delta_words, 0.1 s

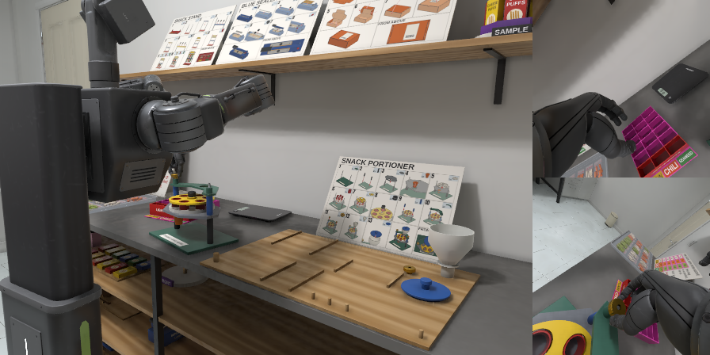R -312 213 1336, 0 100 0, -77 0 64, 13, tips 10 22 104, 14 56 105, 6 38 52, -8 36 47, -18 35 43. L -340 88 1490, 0 100 0, -52 0 -86, 32, tips 12 -17 105, 20 -62 106, 5 -61 105, -8 -34 55, -18 -33 50. Base. Camera 420, 0 16 99, 100 -1 0

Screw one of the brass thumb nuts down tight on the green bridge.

R right 0 cw 3 close 13t513540478i508461477m500500500r500500500l500500500 L right 0 tipaway 0 close 1t500500500m500500500r500500500l500500500 B500500500
